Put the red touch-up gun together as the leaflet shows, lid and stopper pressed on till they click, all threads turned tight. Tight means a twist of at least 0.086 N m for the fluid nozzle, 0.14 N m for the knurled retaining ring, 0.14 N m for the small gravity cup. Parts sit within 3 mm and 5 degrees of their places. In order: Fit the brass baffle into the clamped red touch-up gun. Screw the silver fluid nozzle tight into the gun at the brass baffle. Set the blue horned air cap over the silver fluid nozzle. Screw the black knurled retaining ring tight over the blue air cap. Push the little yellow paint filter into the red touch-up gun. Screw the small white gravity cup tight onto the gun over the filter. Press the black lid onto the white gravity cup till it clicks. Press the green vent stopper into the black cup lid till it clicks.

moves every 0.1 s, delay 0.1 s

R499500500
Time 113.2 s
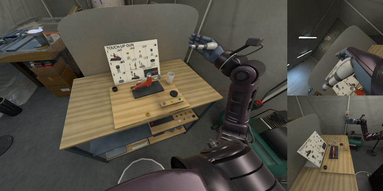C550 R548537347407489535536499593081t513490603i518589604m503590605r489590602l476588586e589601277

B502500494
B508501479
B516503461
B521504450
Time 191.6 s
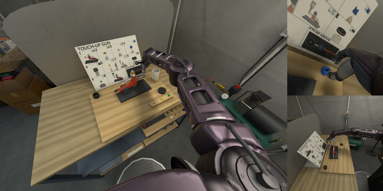C551 R501613406500600500478500598035t513516605i520564605m505564605r492534556l482533550e537557324

hold
R499501499
R499508499
R499515498
R499517498
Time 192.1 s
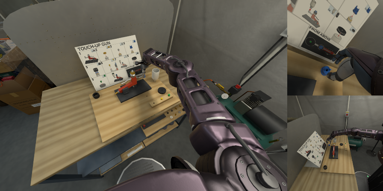C551 R501616406500600500478501598036t513515605i520564605m505564605r492534556l482533550e536559324

R499516498
R499514498
R499511499
R499507499
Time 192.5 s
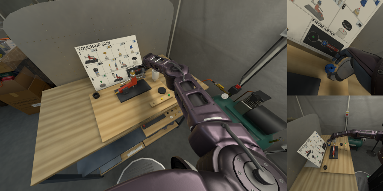C551 R501622405500600500478500598036t513515605i520564605m505564605r492534556l482533550e533563323

hold
hold
Rt500506500i500495500m500495500
hold
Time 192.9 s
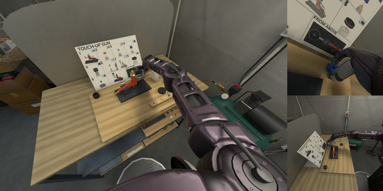C551 R501623406500600500478500598031t513518605i520561605m505561605r492534556l482533550e533564323

Rt500506500i500495500m500495500
Rt500505500i500495500m500495500
Rt500505500i500495500m500495500
Rt500505500i500494500m500495500
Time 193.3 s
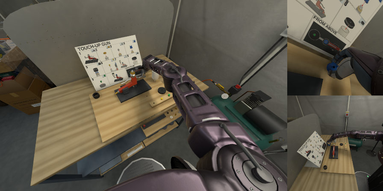C551 R501623406500600500478500598022t513522605i520556606m505557606r492534556l482533550e533564323

Rt500502499i500499499m500499499
Rt500507498i499498499m500497498r500500499l500500499
Rt501512497i499496499m500495498r500500497l500500498
Rt501512497i499495499
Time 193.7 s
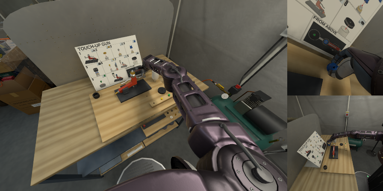C551 R501623406500600500478500598020t513523605i520556605m505556605r492534554l482533549e533564323

Rm500494498l501500498
Ri499494499r500500498l501500498
Rr500500498
Rr500500498l500500498
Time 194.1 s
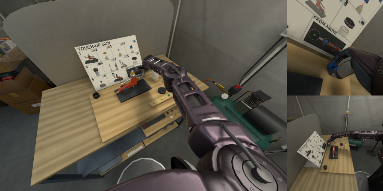C551 R501623406500600500478500598019t513524605i520555606m505556605r492533551l483533547e533564323

hold
Ri499495498r500500498l500500498
R499494498
R498484496
R496471490500501500500r499501498l500501499e521471504
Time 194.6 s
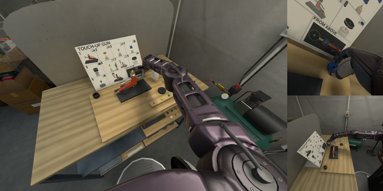C551 R501621405500600500478500598019t513524605i520555605m505556605r492533549l482533545e535562323

R493461482500503500500e527460503
R491456476500505500500
R489453474500506500500
R488451474500506500500r500501499l500501499
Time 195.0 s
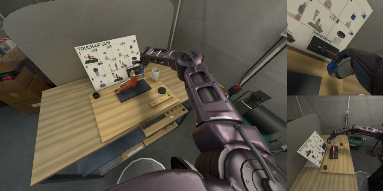C551 R497602396500600500485500599019t513524605i520555605m505556605r491534548l482534544e544546324

R488451474500505500500
R488452473500505500500
R487454471500506500500e505468492
R486459468500506500500
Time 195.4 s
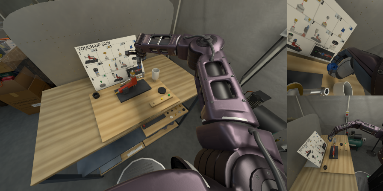C551 R493586387500600501491499600019t513524605i520555605m505556605r492535547l482535543e548533321

R483464462500506500500
R482475460500505500500
R482487461500504500500e496482494
R486500470499503500500e494485495
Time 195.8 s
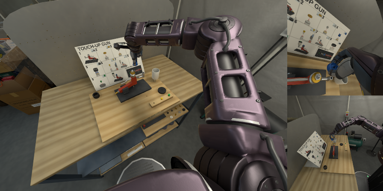C551 R487576373500600502499498600019t513524605i520555605m505556605r492535547l482535543e549524319

R491507481e494490497
R495508491e496496499
R498505497500500500500
hold
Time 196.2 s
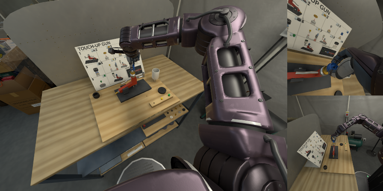C551 R485578368500600501500499600019t513524605i520555605m505556605r492535547l482535543e547521318

hold
hold
R499504498500502500500
R499509498500503500500
R499510498
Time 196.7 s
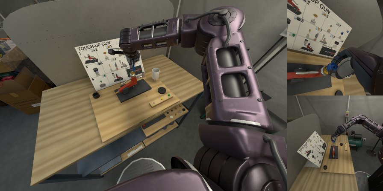C551 R485580368500600501502499600019t513524605i520555605m505556605r492535547l482535543e546522318

R499507499
hold
hold
hold
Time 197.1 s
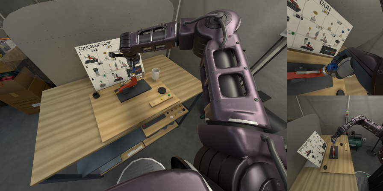C551 R485582368500600501503499600019t513524605i520555605m505556605r492535547l482535543e546523318

R499503499500499500500
R499506499500498500500t500508498i500496499m500496499r500501500
R500505499500498500500t500503500i500499500m500498500
Rt500499500i500501500m500501500r500499500
Rt500497500i500503500m500503500r500499500
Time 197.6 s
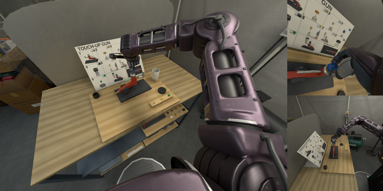C551 R485584368500600501501499600021t513523605i520556605m505556606r492536547l482535543e547524319

Rt500496500i500505500m500505500
hold
Rt500497500i500502500m500502500r500500502l500499501
Rr500499503l500498504
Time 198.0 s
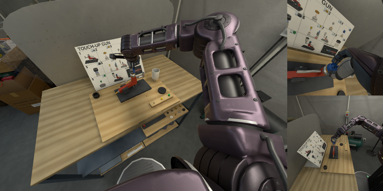C551 R485584368499600501501499600029t513519605i520560605m505561606r492534548l482535543e547524319

Rr500499506l500499503
hold
Rl501499503
Rr500500502
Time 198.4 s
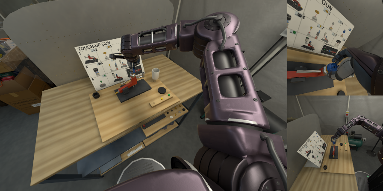C551 R485584368499600501501499600030t513518605i520560605m505561606r492533553l482533547e547524319

hold
Rr500500502l500500502
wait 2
R499489498
R497477498500499500500t500495500i500506500m500505500
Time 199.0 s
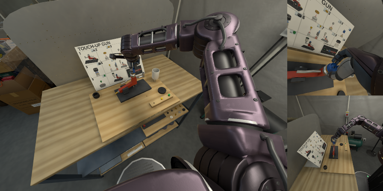C551 R485584368500600501501499600030t513518605i520560605m505561606r492533556l482533550e547524319

R484469495500497500500t500491500i500509500m500509500
R469470492500494500500e478486496
R456486489500491499500e468492498
R450503488500490499500e464502501
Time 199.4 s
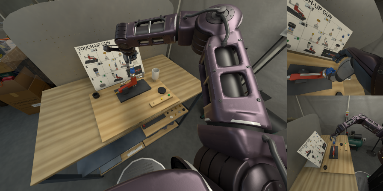C551 R477573366499600501495499600046t513510605i520568605m505569606r492533556l482533550e539519317

R450519487500489500500e462512504
R452526488500489500500e464516503
R455530489500489500500
R455532489500490500500
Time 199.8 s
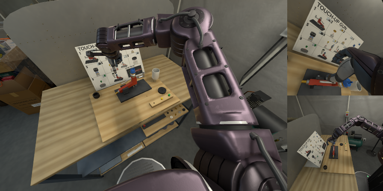C551 R458580362501600500480500598048t513509605i520569605m505570606r492533556l482533550e525525318

R455534488500490501500
R456534488500490501500
R457533489501490500500
R456533489501490500500
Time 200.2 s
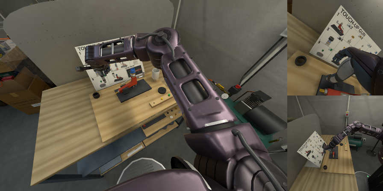C551 R440594358500600500467501594048t513509605i520569605m505570606r492533556l482533550e510536317

R456532489501490500500e465542489
R459532489500491500500e467548487
R471529493500494500500
R484524496500497501500e486529490
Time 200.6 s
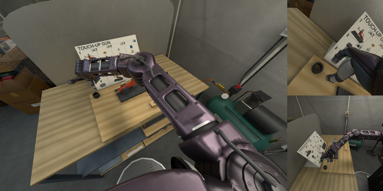C551 R423607354501600499455501589048t513509605i520569605m505570606r492533556l482533550e497552312

R494514498e495519496
hold
R500500500501500500500
R500499499
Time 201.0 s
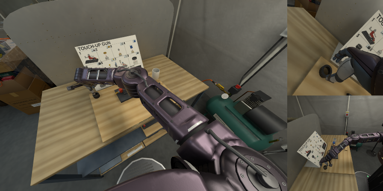C551 R421612353500600500453500588048t513509605i520569605m505570606r492533556l482533550e495557311

hold
R501503499
R501511499e500512499
R501517498e500518498
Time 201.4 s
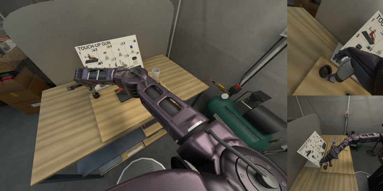C551 R421613353500600500453500588048t513509605i520569605m505570606r492533556l482533550e496559311

R500518498e501519496
R500515498e498516497
R500514499
R500510499
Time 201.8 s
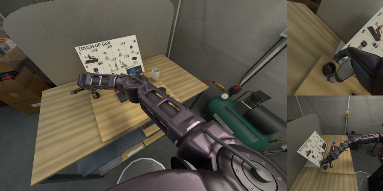C551 R421620353501600500453500588048t513509605i520569605m505570606r492533556l482533550e495566310

R500505499
hold
hold
Rt500506500i500495500m500494500
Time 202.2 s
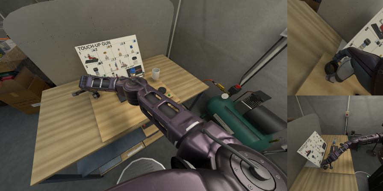C551 R421622353500600500453500588048t513509605i520569605m505570606r492533556l482533550e495566309

hold
Ri500495500m500494500
Rt500505500i500495500m500494500
R500499499t500500499i500495500m500499500
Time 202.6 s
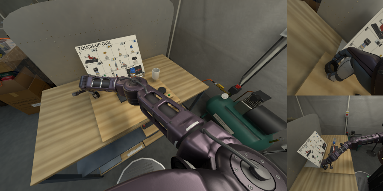C551 R421622353500600500453500588037t513514605i520563605m505564606r492533556l482533550e495566309

Ri500495500
Rt500505499i499499500m500497499
Rt501512498i499498499m500494498r500500498l500500498
Rl501500498
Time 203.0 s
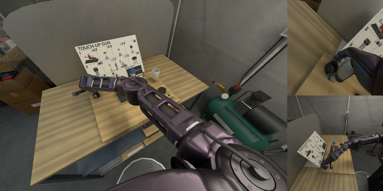C551 R421622353500600500453500588036t513514604i520562606m505563606r492533555l482533550e495566309

Rt501510499i500496499r500500497
Rl501500498
Rr500500498
Rt500510499r500500498l500500498
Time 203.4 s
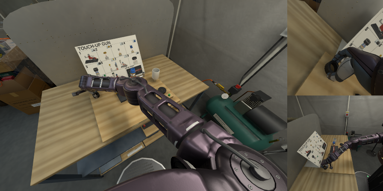C551 R421622353500600500453500588035t513515604i520562605m505563605r492533552l483533546e495566309

Rr500500498l500500498
Rm500494499r500500498
R501498499500499500500t500511498i499495499r500500498l500501498
R505489500500498500500r500500498
R511479502500496500500r500501498
